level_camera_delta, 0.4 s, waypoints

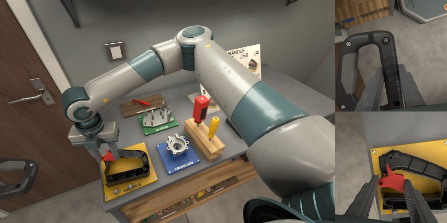R -215 512 285, 0 100 0, 99 0 13, 50. L -453 433 139, 0 100 0, 26 0 -97, 29. Base. Head -24 44. Camera 596, 0 70 72, 100 0 0

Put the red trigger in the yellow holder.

R501505500500501500490 L500500500500501500471 B500500500
